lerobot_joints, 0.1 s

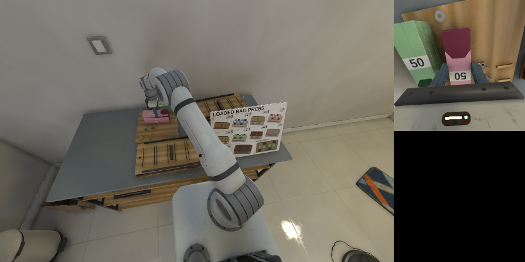R joints -24 59 63 0 58 119, 694 286 88, -1 1 -100, -100 9 1, 49. Torso joints 482. Base. Head -10 53. Camera -2 137 755, 59 -11 -80, -18 -98 0
{"j1.pos": -24.2, "j2.pos": 58.8, "j3.pos": 63.4, "j4.pos": 0.5, "j5.pos": 57.9, "j6.pos": 119.3, "grip.pos": 45, "t1.pos": 481.9, "forward.pos": 0.0, "left.pos": 0.0, "turn_left.pos": 0.0, "pan.pos": -10.2, "tilt.pos": 53.2}

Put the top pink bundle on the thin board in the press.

{"j1.pos": -24.2, "j2.pos": 55.4, "j3.pos": 62.5, "j4.pos": 0.4, "j5.pos": 62.0, "j6.pos": 119.3, "grip.pos": 44, "t1.pos": 482.1, "forward.pos": 0.1, "left.pos": 0.0, "turn_left.pos": 0.0, "pan.pos": -10.2, "tilt.pos": 53.2}
